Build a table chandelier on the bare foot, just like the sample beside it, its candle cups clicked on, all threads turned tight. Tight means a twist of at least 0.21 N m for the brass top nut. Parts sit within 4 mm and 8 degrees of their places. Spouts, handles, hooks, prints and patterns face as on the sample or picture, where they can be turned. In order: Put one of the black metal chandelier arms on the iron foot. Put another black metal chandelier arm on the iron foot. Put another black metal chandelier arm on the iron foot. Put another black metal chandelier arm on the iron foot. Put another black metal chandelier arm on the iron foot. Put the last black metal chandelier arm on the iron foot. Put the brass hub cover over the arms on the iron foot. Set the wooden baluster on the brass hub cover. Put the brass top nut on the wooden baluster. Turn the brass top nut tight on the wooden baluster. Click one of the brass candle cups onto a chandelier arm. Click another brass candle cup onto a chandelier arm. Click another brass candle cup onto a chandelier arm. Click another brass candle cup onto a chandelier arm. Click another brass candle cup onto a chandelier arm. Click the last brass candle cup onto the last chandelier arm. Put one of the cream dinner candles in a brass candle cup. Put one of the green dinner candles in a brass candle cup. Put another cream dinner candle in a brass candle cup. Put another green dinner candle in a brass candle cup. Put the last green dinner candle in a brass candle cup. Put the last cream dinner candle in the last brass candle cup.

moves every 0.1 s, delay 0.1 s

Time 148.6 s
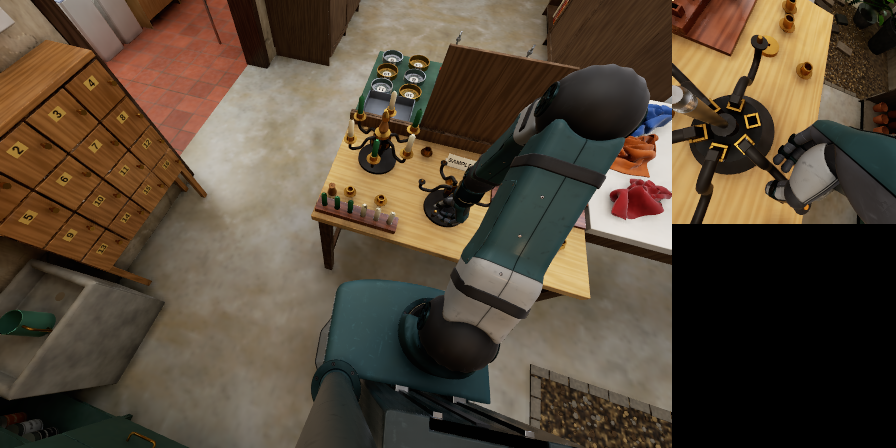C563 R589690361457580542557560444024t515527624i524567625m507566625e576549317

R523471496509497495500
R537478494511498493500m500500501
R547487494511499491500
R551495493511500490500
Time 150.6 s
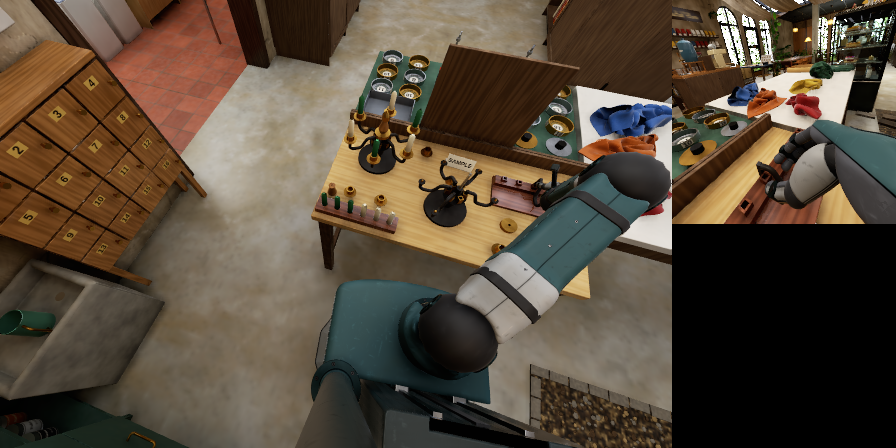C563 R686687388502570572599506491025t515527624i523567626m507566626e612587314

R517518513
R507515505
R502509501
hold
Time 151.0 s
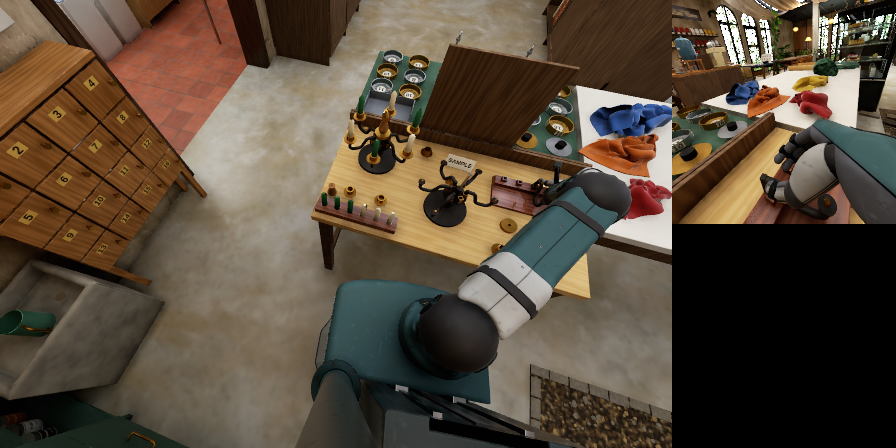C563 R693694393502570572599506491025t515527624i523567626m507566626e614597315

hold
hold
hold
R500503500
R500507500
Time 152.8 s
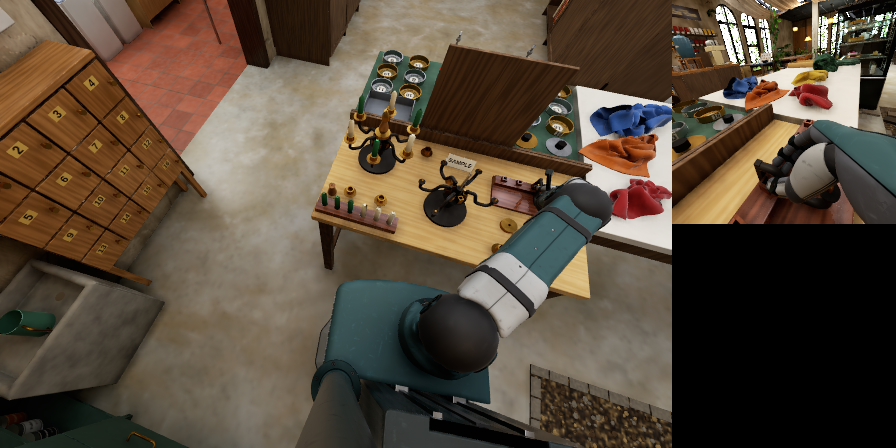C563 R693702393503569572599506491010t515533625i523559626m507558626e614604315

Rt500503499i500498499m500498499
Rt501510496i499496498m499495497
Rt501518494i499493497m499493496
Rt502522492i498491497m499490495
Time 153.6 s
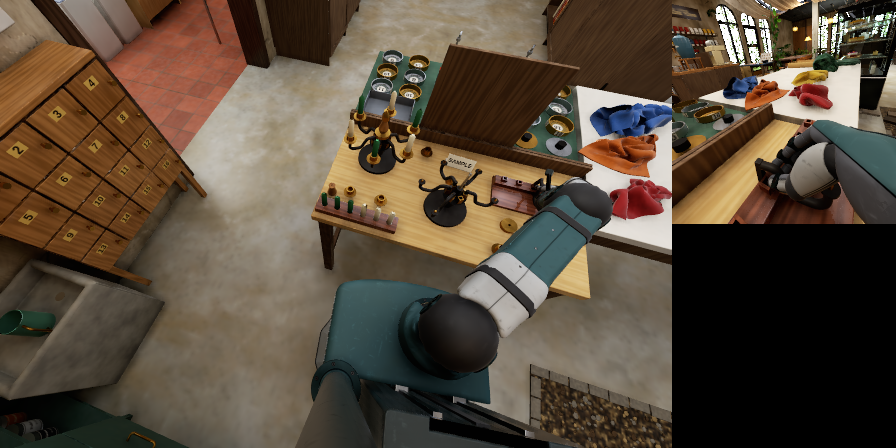C563 R693702393503569572599506491006t516536624i523557625m506556626e614604315

hold
R500494499
R499488499
R499480499
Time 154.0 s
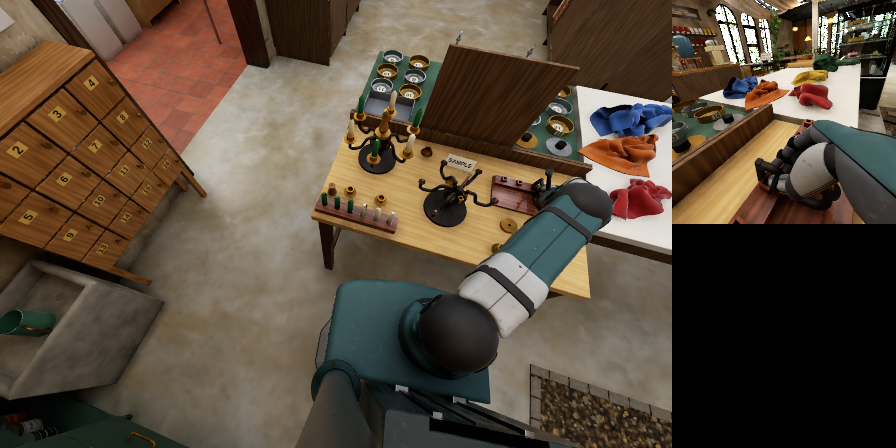C564 R693701393503569572599506490006t515536624i523557625m506556626e614604315

R497474498
R488468493500499499500
R478465487499498499500
R468470481499498499500
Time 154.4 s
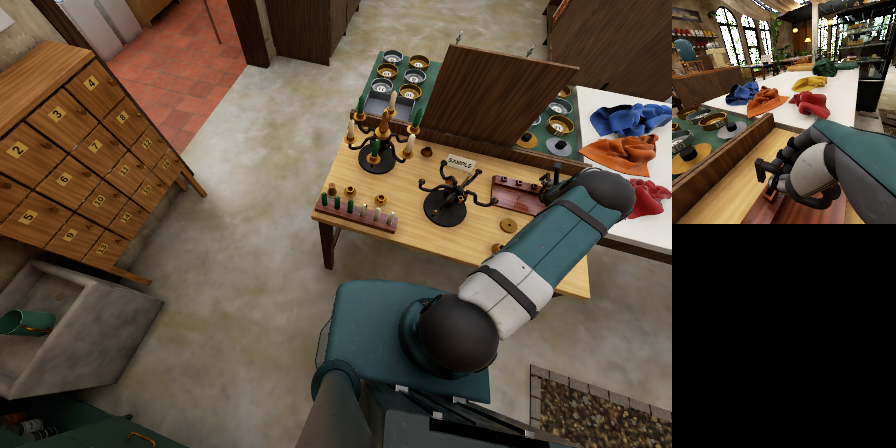C564 R689689390503569572599505491006t515536624i523557625m506556626e612586314

R461477477499498499500
R458484475499498499500
R456489475499497499500
R453491477499497499500
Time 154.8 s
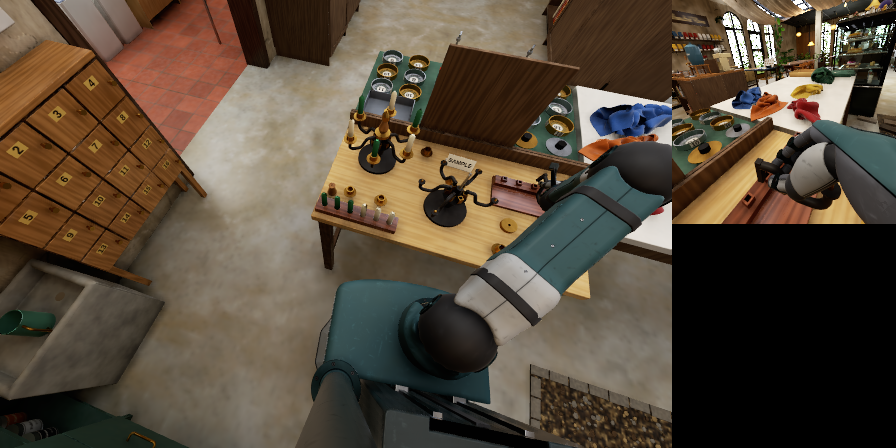C563 R673679379502570571600503494006t515536624i523557625m506556626e606568310

R452492479500496499500
R451492482499496499500
R450492485499495499500
R449492488499494499500
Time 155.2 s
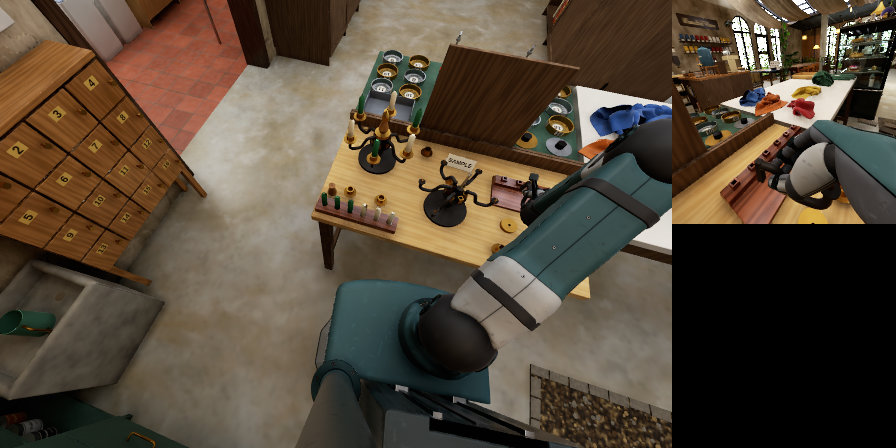C563 R653676369500571571600501499006t515536624i523557625m506556626e599557308

R448492491500493499500
R447492494500492499500
R447492497499491499500
R447494498499490499500
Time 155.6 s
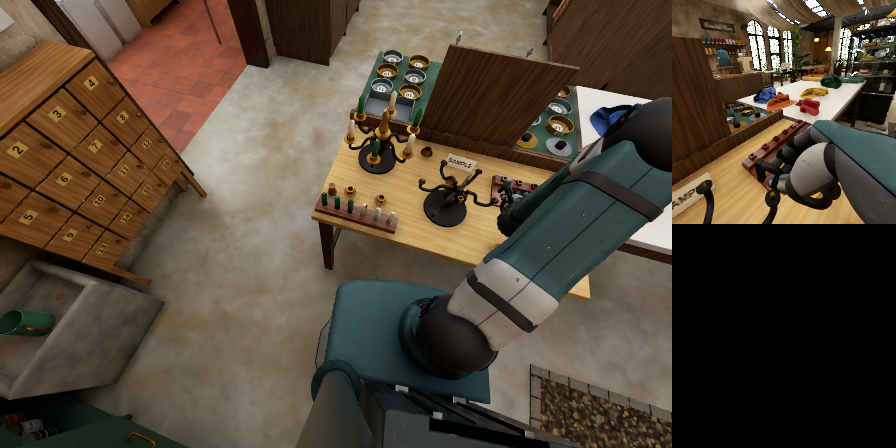C563 R630672365494571570600499509006t515536624i523557625m506556626e591550309

R449497498500490499500
R457505499500492499500
R468513500500493499500
R481515501
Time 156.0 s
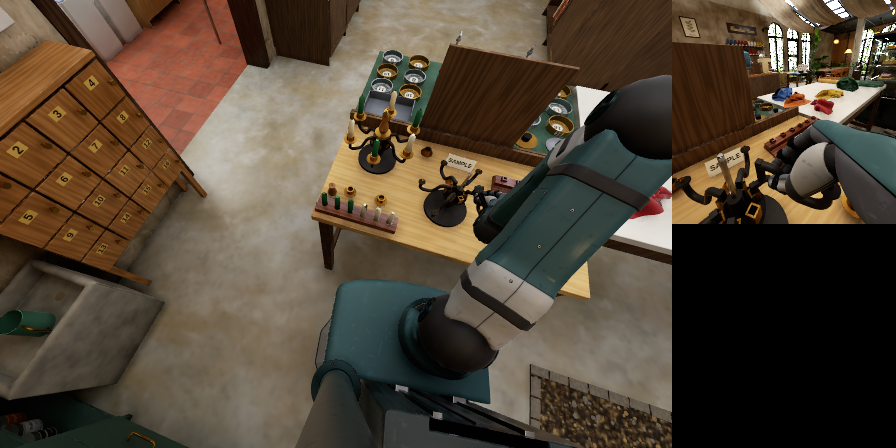C563 R613672363488572568598497521006t515536624i523557625m506556626e586549311

R492513501
R497507501500499500500t501520492
hold
hold
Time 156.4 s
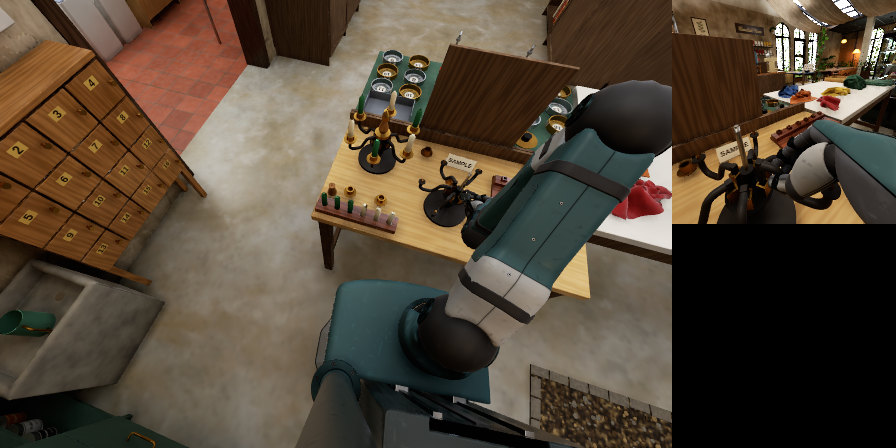C563 R607677363486572568597496525006t515536624i523557625m506556626e586554316

hold
hold
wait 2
R502502500500501501500
R503504500500502502500
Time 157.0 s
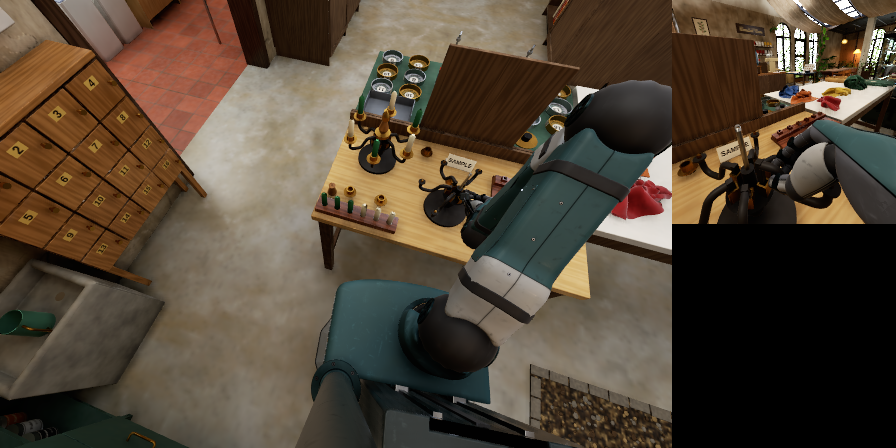C563 R607677363486572568597496525006t515536624i523556625m506556626e587555316

R502505500500502502500
R501506499
hold
R500501500
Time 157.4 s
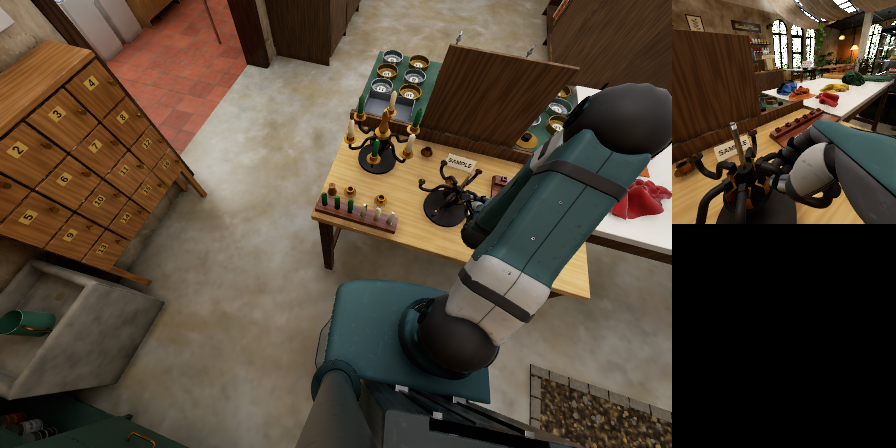C563 R608679363485572568597498523006t515536624i523556625m506556626e588556317

hold
hold
hold
R500505500
R500510500
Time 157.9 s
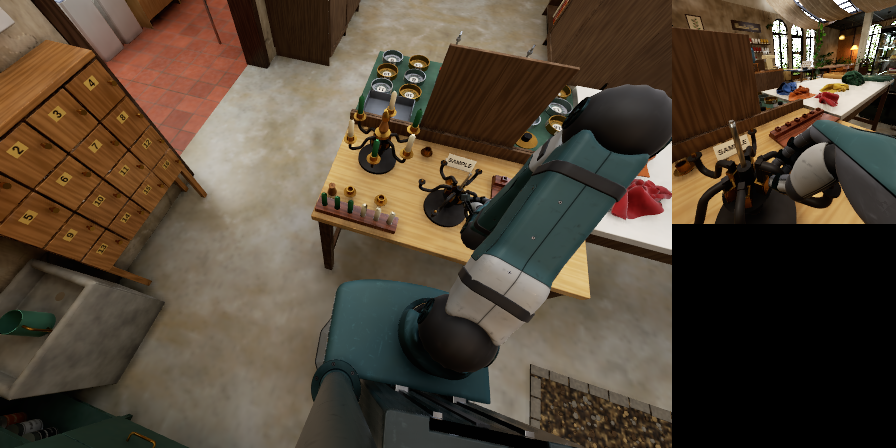C563 R608679363485572568597498523006t515536624i523556625m506556626e588556317

R500513500
R500512500
R500507499
hold
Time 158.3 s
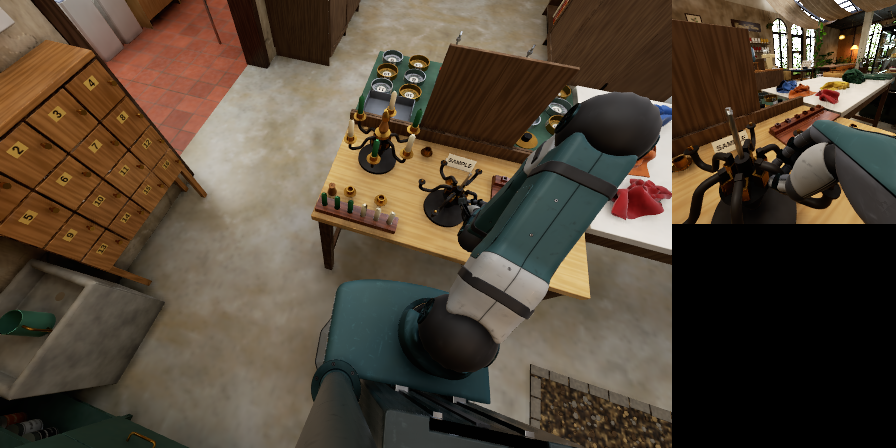C563 R608684363485572568597498523006t515536624i523556625m506556626e589561320

hold
R500502500t501515495i499493497m500492495
Rt500505499i500498500m500497499
Rt500499500i500501500m500501500
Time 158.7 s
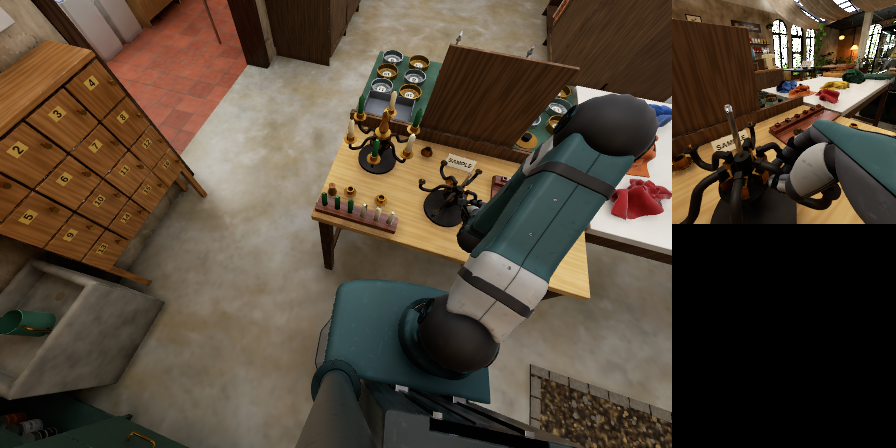C563 R608685363485571568597498523006t516535624i524556625m507556626e590562320

R500499500t500497500i500503500m499504500
R500494500t500495500i500505500m499505500
R500489499t500483500i500517500m500518500
R502482499498499499500t500473499i500526500m500526499
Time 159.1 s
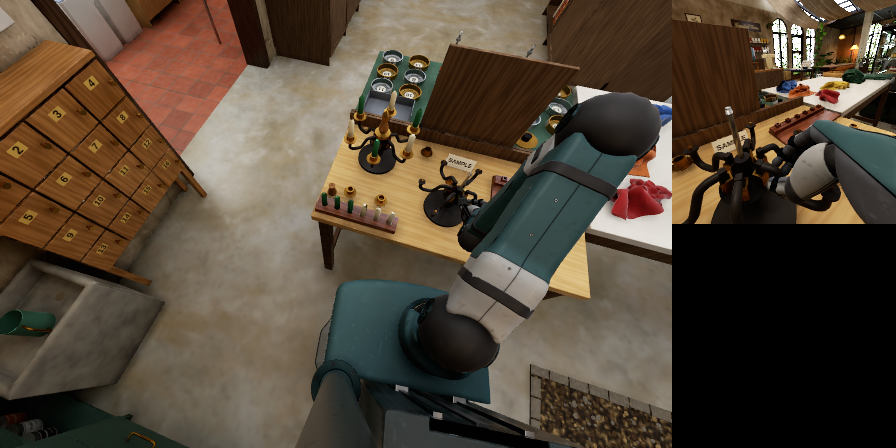C563 R608683363485572568597498523021t516528625i524564625m506564626e589560319

R507478500496498498500t500476500i500525500m500526500
R517482500493498496500
R528490499490498494500m500506500
R539499499488497493500i500502500
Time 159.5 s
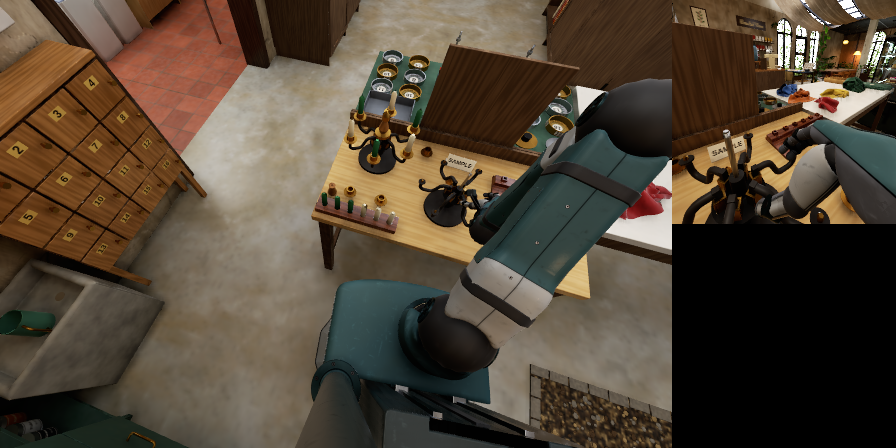C563 R615676363488579560596495526069t516504625i524588626m506589626e588550311

R545505498486496492500
R548509497485495493500
R548511497485495494500
R547514497485494494500
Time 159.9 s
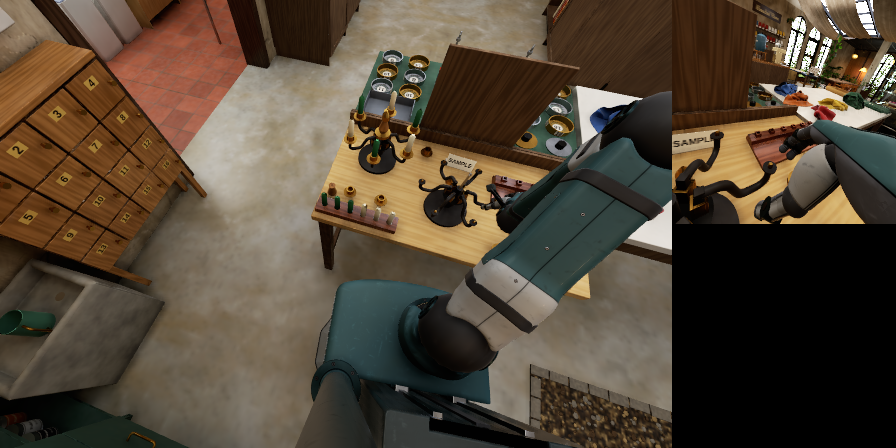C563 R635680362493591541594491534070t515504625i524589626m506589626e594552308

R545518497485493494500
R541523497486492495500
R537527497486491496500
R530532498487490496500
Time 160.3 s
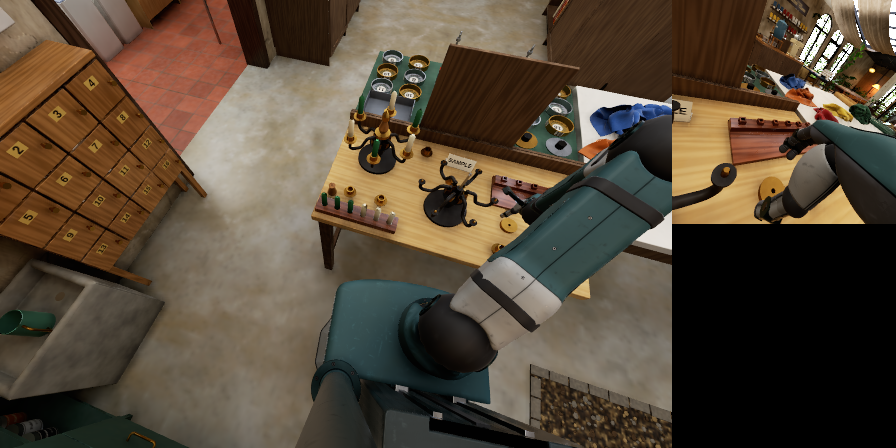C563 R653690361496598519588494548070t516504625i524589626m506589626e603562308

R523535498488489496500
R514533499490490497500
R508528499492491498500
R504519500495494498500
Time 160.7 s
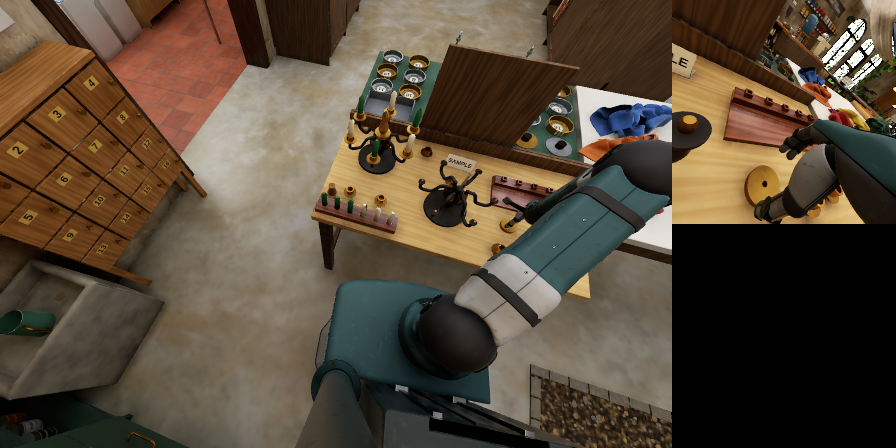C563 R660704360499600503579499561070t516504625i524589626m506589626e609574311

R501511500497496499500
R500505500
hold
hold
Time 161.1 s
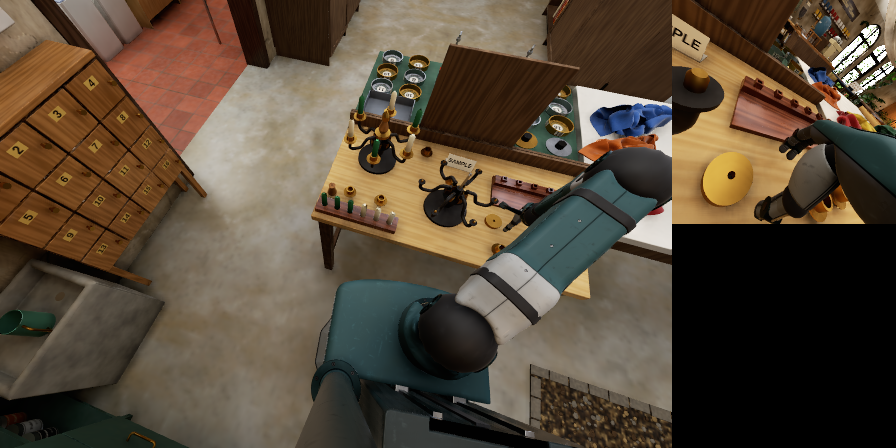C563 R661708360500600500577500564070t516504625i524589626m506589626e610577312

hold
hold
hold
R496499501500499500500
